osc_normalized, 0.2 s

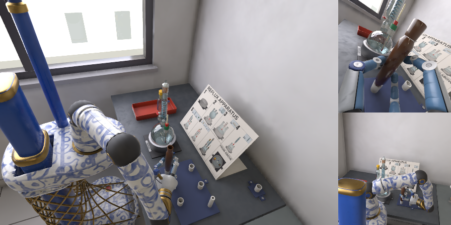R 382 -196 108, 49 87 -1, 87 -49 0, 45, tips 0 -31 147, 26 15 147, -26 15 146. Camera 138 -691 881, 30 69 -65, 94 -35 7

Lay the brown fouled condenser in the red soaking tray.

[0.000, 0.000, 0.000, 0.000, 0.000, 0.000, 0.45, 0.000, -0.015, -0.008, -0.008, -0.005, -0.012, 0.000, 0.000, -0.009]
